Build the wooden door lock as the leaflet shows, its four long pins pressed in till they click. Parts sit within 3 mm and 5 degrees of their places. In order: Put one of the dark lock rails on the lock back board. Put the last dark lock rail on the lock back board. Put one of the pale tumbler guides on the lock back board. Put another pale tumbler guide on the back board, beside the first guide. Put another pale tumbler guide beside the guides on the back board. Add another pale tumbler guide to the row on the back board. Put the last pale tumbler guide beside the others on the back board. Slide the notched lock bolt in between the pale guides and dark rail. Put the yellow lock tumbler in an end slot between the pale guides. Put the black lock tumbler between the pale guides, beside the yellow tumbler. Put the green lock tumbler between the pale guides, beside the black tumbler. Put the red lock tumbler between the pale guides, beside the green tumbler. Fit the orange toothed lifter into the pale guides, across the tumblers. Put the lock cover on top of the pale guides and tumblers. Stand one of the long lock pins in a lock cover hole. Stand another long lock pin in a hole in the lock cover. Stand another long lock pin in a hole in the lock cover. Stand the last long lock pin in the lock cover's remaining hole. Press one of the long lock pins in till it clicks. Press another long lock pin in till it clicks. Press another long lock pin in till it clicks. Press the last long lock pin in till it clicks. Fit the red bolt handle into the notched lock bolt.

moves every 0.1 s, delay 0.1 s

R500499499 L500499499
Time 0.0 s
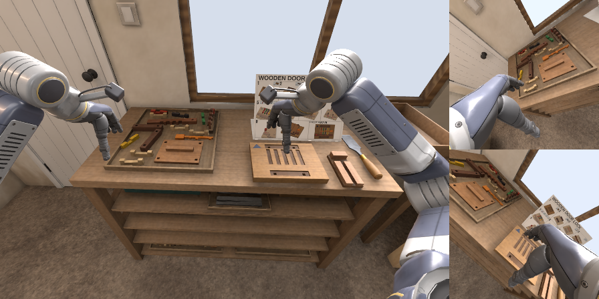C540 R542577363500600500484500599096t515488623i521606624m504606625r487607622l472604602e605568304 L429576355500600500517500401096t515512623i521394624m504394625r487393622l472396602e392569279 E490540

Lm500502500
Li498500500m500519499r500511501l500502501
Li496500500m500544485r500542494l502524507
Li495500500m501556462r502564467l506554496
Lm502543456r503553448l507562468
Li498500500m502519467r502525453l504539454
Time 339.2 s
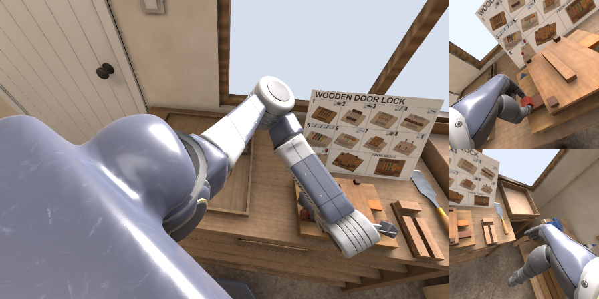C549 R639574257500600500581500559096t515488623i521606624m504606625r487607622l472604602e615565176 L570640312502600506487506401005t516467623i515437625m507455562r490457556l478458551e528562343 E554549

hold
hold
L498504501t503470486i506534485
L497499501t501489497i502513497
L498498501t500501500i500499500
L498497500t499502500i499498500
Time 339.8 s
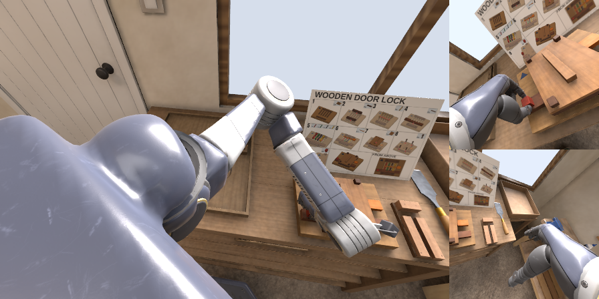C549 R639574257500600500581500559096t515488623i521606624m504606625r487607622l472604602e615565176 L570639312501600505487505401007t516467624i516436626m507455562r490457556l478458551e527562343 E554549

Lt500502499i500497499
Lt500503500i500497500
Lt500503500
Lt500503500i500498500m500500501
Lt500503501i500501500m500501505r500501502l500500503
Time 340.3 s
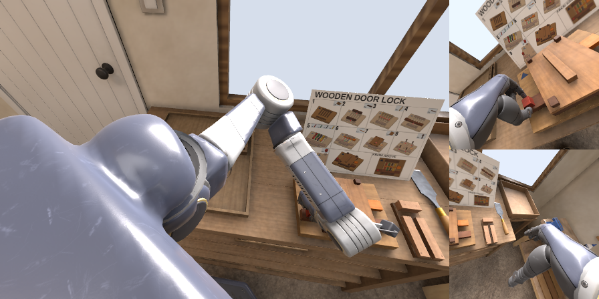C549 R639574257500600500581500559096t515488623i521606624m504606625r487607622l472604602e615565175 L570639312501600505487505401013t516471623i515431625m507455563r490457556l478458551e527562343 E554549

Li500501500m500502507r500502506l500501504
Lt499507501i500496500m500502508r500502504l501502506
L499498500t500514500i500487500m500500503r500502506l501501503
L499495500t500521500i500480500m500500502r500501505
L499489500t500517500m499499503r500501505l500500502
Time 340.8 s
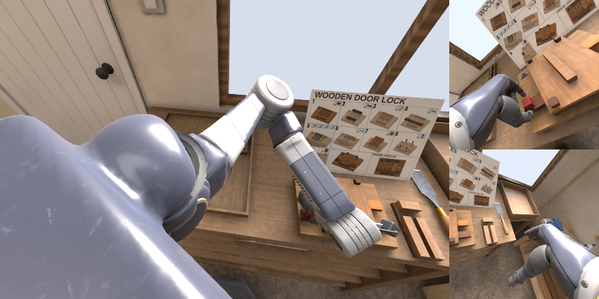C549 R639574257500600500581500559096t515488623i521606624m504606625r487607622l472604602e615565175 L570638312501600505487505401026t515482624i515424625m507457570r490459562l478460556e527562343 E554549

L498481501r500500502e498488502
L498467502i500497500m500499503r500500501e495479505
L498455505r500500501l500500501e492464506
L497446512m500500501e486441504
L495444520e476439504
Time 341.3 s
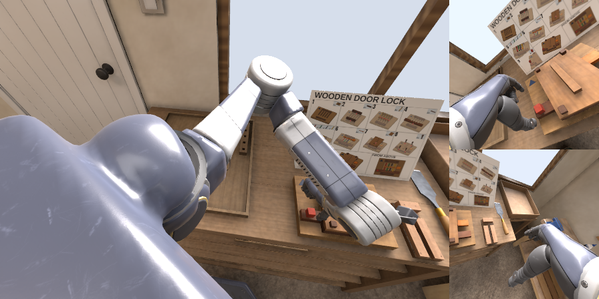C549 R639575257500600500581500559096t515488623i521606624m504606625r487607622l472604602e615565175 L569622314501600505487505401047t515496624i515411626m506456574r490460566l478460559e524552345 E554549

L492455528l501501501e466459508
L491470533e463477511
L492485530e470491510
L495495522e480503509
L497499511e490507506
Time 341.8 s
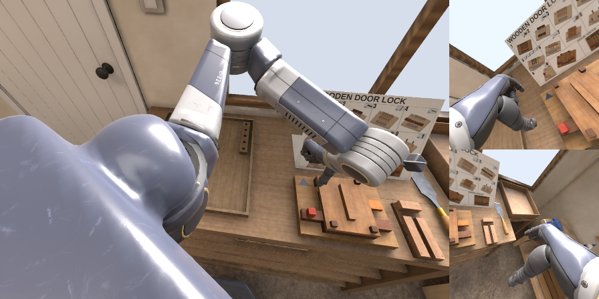C549 R639574257500600500581500559096t515488623i521606624m504606625r487607622l472604602e615565175 L566603329501600505487505401047t515496624i515411626m506456574r490460566l479461560e508531349 E554549

L499500503
hold
hold
hold
hold
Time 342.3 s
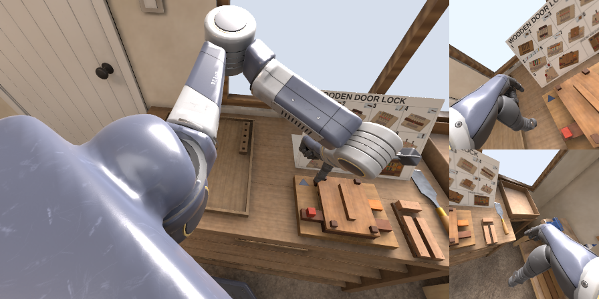C549 R639574257500600500581500559096t515488623i521606624m504606625r487607622l472604602e615565175 L566603331501600505487505401047t515496624i515411626m506456574r490460566l479461560e505533350 E554549

hold
hold
hold
hold
hold
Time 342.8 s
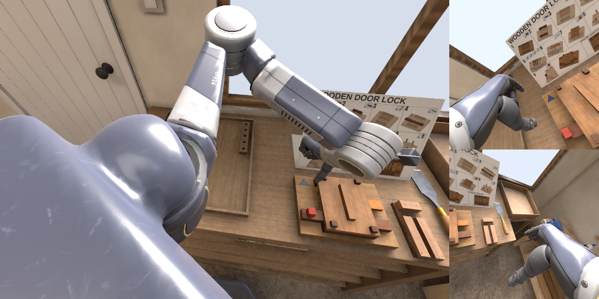C549 R639574257500600500581500559096t515488623i521606624m504606625r487607622l472604602e615565175 L566603331501600505487505401047t515496624i515411626m506456574r490460566l479461560e505533350 E554549

hold
hold
hold
hold
hold
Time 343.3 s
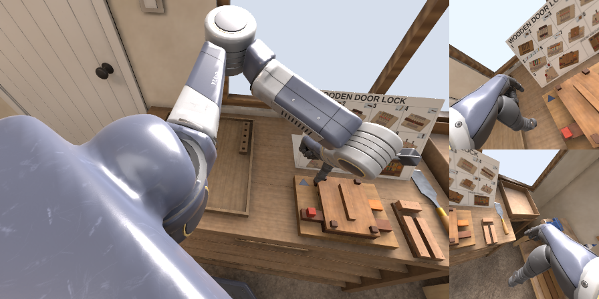C549 R639574257500600500581500559096t515488623i521606624m504606625r487607622l472604602e615565175 L566603331501600505487505401047t515496624i515411626m506456574r490460566l479461560e505533350 E554549

done
